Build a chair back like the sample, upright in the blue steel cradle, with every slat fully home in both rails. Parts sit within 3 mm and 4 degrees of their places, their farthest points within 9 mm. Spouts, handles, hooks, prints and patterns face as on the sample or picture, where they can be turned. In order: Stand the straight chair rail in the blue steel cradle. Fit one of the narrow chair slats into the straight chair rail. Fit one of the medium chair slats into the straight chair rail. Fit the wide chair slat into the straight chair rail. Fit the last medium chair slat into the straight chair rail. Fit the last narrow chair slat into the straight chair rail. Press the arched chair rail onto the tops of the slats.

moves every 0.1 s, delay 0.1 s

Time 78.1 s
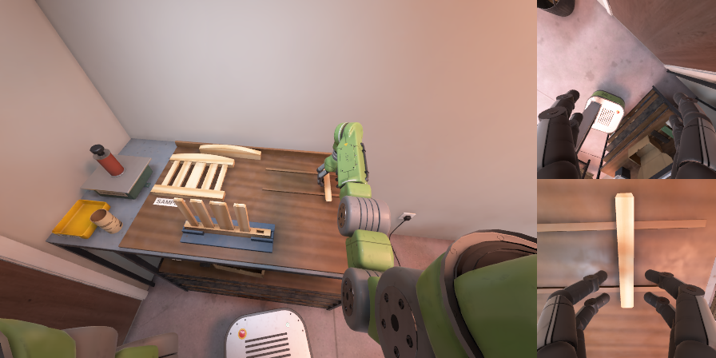C551 R564670379500600500599500489052t519466647i518534646m482534646r482466646e554607302 L340647201500600499447501585126t518574647i518426647m482426647r482574647e410608221

hold
R501508502t500503500i500497500m500498500r500502500
R501517504499501500500t500505500i500495500m500495500r500505500
R501520504t500505500
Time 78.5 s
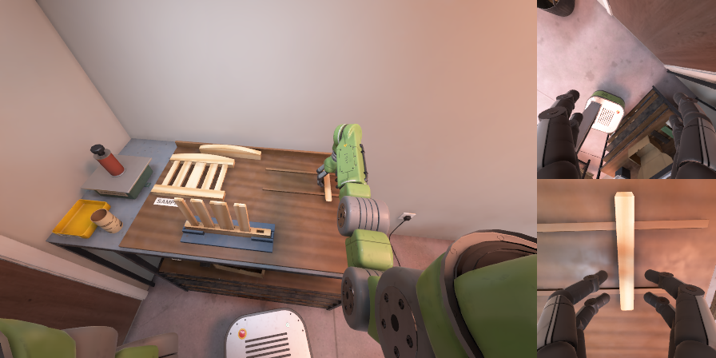C551 R565673379500600500599500489049t519468647i518533646m482533646r482467646e554608303 L340648202500600500447501585126t518574647i518426647m482426647r482574647e410608222

R501517502t500505500i500495500m500496500r500504500
R501511500t500505500i500495500m500496500r500504500
R501505499t500505500i500495500m500496500r500504500
Rt500505500i500495500m500496500r500504500
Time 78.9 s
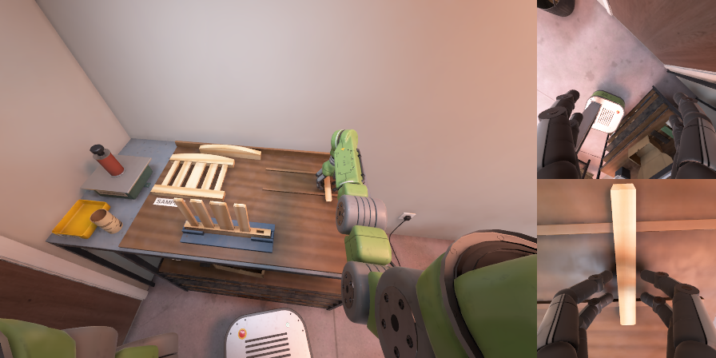C551 R565679380500600499599500488036t519474647i518527646m482528646r482472646e554610305 L340647201500600499447501585126t518574647i518426647m482426647r482574647e410608221

Rt500505500i500495500m500496500r500504500
Rt500505500i500495500m500496500r500504500
Rt500505500i500495500m500496500r500504500
Rt500505500i500495500m500496500r500504500
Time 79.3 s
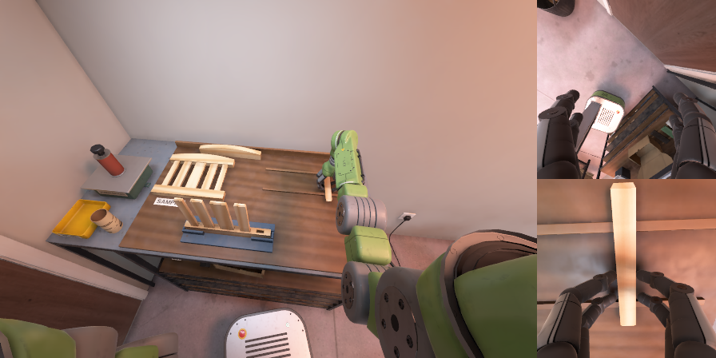C551 R565679380500600499599500488025t519480647i518521646m482523646r482477646e554610305 L340647201500600499447501585126t518574647i518426647m482426647r482574647e410608222

Rt500501500i500501500m500496501r500504501
Rt500500499m500496500r500504500
R500499499m500501500r500505500
R497495499502500499500t500508497i500491497m500491497r500508497
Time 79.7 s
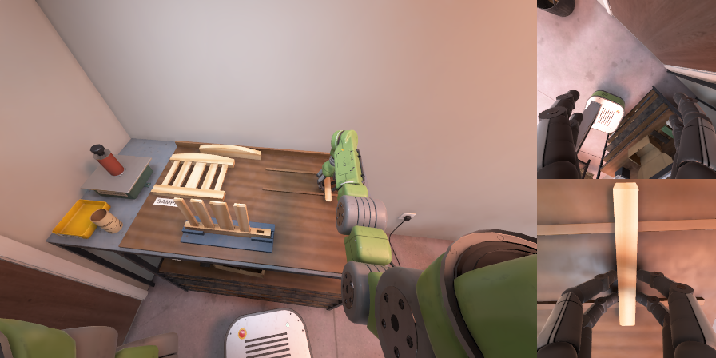C551 R565679380500600499599500488025t519481647i518522647m482520647r482481647e554610305 L340647201500600499447501585126t518574647i518426647m482426647r482574647e410608222

R492490498504500499500t500520492i500472488m500473488r500526488
R483483496506500500500t500530485i500458477m500458476r500539476
R473478495508500499500t500532481i500455472m500455471r500543471
R464474494510500499500t500532482m500456472r500543472
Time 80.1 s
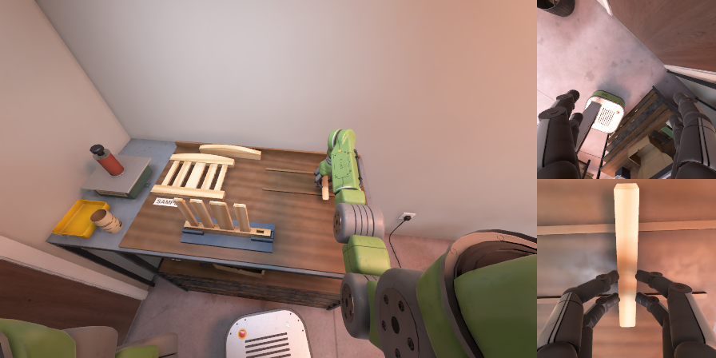C551 R559674380501600506599500488019t519484646i518519646m482519646r482483646e552612300 L340647201500600499447501585126t518574647i518426647m482426647r482574647e410608221

R457473493510500499500r500542473
R454474492510500499500
R453476491511500499500
R453478489511499499500
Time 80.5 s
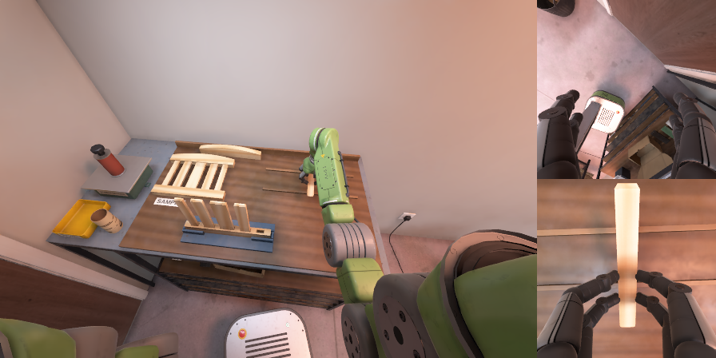C551 R540663377503597522599499488019t519484646i518519646m482519646r482483645e544615289 L340648202500600499447501585126t518574647i518426647m482426647r482574647e410608222

R453479487512499499500
R454479484513500499500
R455480480513500499500e490506472
R458483474514500499500e495507466
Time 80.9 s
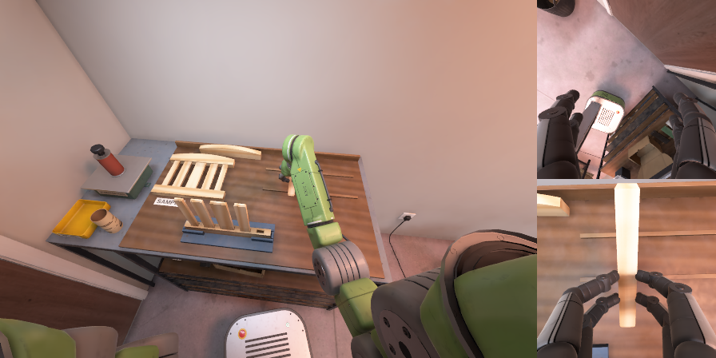C551 R520653372505591540599499488019t519484646i518519646m482519646r482483645e538619278 L340648202500600499447501585126t518574647i518426647m482426647r482574647e410608222

R463486469516500499500
R472490462517500498500
R480493457518500498500
R489497453518500498500
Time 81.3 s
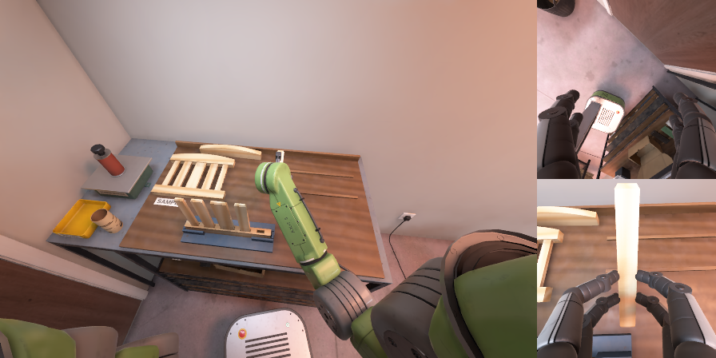C551 R505647358508579561599499488019t519484646i518519646m482519646r482483645e539623261 L340648202500600499447501585126t518574647i518426647m482426647r482574647e411608222

R496500452518500498500
R501502454518500498500
R502502456518500497500
R499501461519500497500
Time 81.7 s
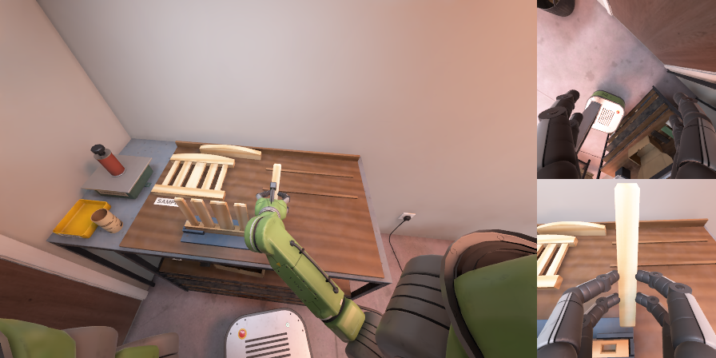C551 R503646339509559580599500488019t519484646i518519646m482519646r482483645e552628243 L340648202500600500447501585126t518574647i518426647m482426647r482574647e411608222

R495499467519500497500
R490499474519500498500
R486500479518500498500
R484502485518500497500
